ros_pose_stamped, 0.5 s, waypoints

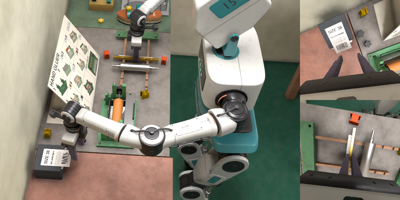R 399 -350 36, 0 0 -100, 3 100 0, 9. L 619 240 115, 0 0 -100, -26 -96 0, 61. Base. Camera 407 1136 1616, -4 -61 -79, -100 -1 5
right_pose: {position: {x: 0.3994, y: -0.3501, z: 0.0364}, orientation: {x: 0.016, y: 1.000, z: -0.002, w: 0.000}}
right_gripper: {position: 0.0093}
left_pose: {position: {x: 0.6192, y: 0.2404, z: 0.1147}, orientation: {x: -0.991, y: 0.134, z: 0.002, w: 0.001}}
left_gripper: {position: 0.0612}
base: {forward: 0.0000, left: 0.0000, turn_left: 0.000}

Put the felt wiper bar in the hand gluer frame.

right_pose: {position: {x: 0.4185, y: -0.2911, z: 0.1132}, orientation: {x: 0.138, y: 0.990, z: -0.001, w: 0.002}}
right_gripper: {position: 0.0002}
left_pose: {position: {x: 0.6191, y: 0.2404, z: 0.1149}, orientation: {x: -0.991, y: 0.134, z: 0.002, w: 0.001}}
base: {forward: 0.0000, left: 0.0001, turn_left: 0.000}
